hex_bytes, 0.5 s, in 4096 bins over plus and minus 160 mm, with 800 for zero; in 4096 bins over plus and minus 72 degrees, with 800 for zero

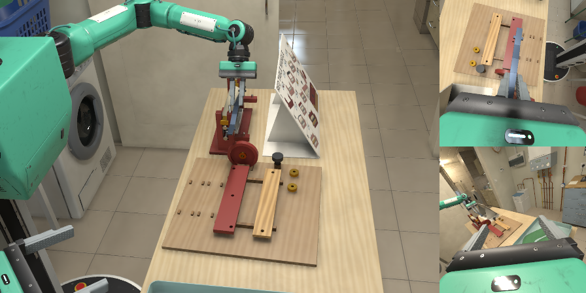R -244 538 460, 78 16 60, 59 11 -80, 110. L 3 745 1228, -10 82 -56, -98 1 18, 15. Base. Camera 984, -4 60 80, 100 7 0

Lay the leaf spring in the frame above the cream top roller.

8027FC8038008008000003FB9A44368088047EBFFE800800800
